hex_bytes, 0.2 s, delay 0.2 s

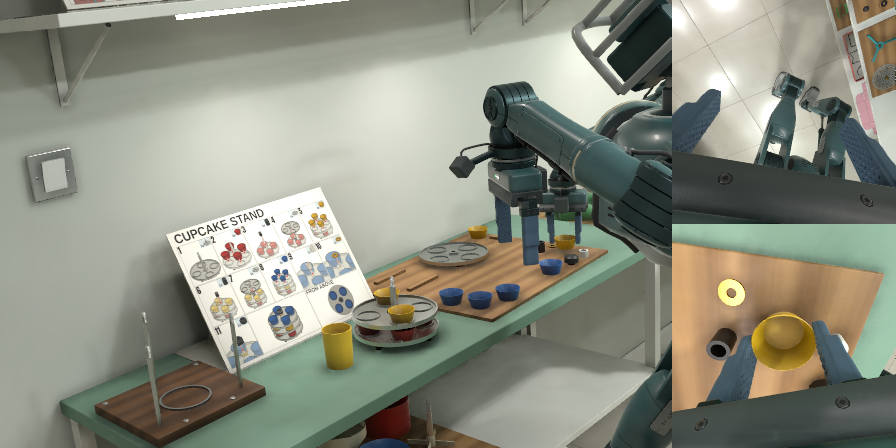R 506 644 2066, 1 100 -1, 93 -1 -37, 51. L 231 387 1232, 0 100 0, -12 0 99, 110. Base. Camera 689, -3 26 97, 99 10 0

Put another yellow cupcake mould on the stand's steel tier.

5DE6E670A7F17F8893961800800800800800800000800800800
